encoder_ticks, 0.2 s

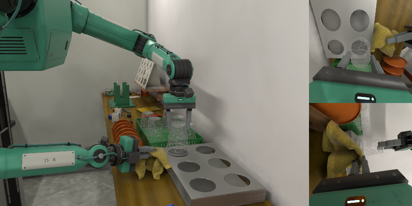R joints -24 6 -26 104 -29 1 113, 425 -24 85, 87 45 -17, 15 8 99, 8. L joints 69 21 -96 96 69 -79 165, 527 27 156, 1 0 -100, -100 3 -1, 59. Torso joints 818. Base. Camera 347 -817 452, 11 97 -23, 99 -11 0
1770,2120,1751,3236,1722,2054,3333,8,2837,2289,961,3135,2830,1147,3930,59,818,0,0,2048

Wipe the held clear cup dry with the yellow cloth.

1770,2120,1751,3237,1724,2052,3334,5,2832,2290,959,3131,2826,1152,3928,57,818,0,0,2048
